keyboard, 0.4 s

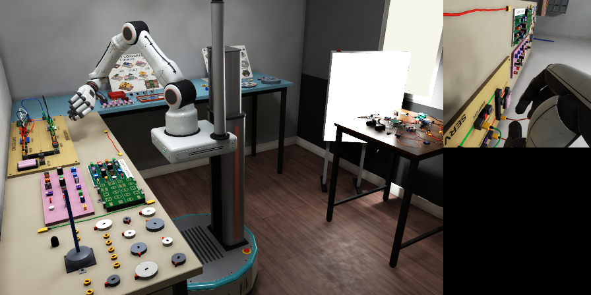R -760 544 1687, -69 52 -49, 57 -2 -82, 5, tips 25 47 155, 25 86 156, 9 61 105, -14 57 94, -30 55 84. Base. Camera 1516, -1 39 92, 100 2 0

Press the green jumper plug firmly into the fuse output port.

> a42 f9 w42 i3 q2 l3 x2 thumb 0 1 0 index 0 -1 0 ring 0 0 -1 little 1 0 0
